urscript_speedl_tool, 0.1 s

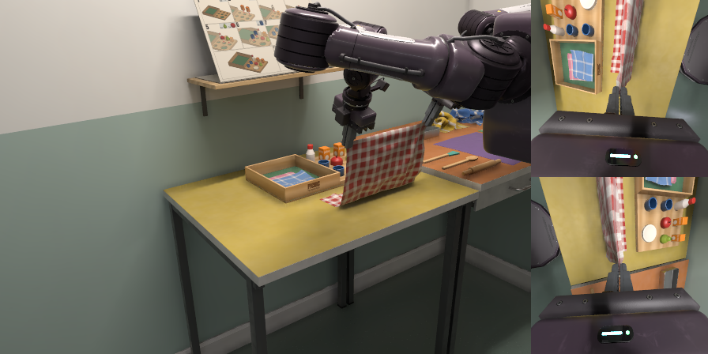R 460 329 1262, -31 91 26, -48 -39 79, 2. L 196 331 1101, -8 91 40, 48 39 -79, 2. Base. Camera 539, -2 35 94, 100 6 0

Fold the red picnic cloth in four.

speedl(in_tool([-0.005, -0.079, 0.032, 0.15, 0.03, 0.04]), a=5) # right
rq_move(242) # right
speedl(in_tool([-0.004, 0.079, 0.035, -0.14, 0.01, -0.03]), a=5) # left
rq_move(242) # left
set_base([0.000, 0.000, 0.00])
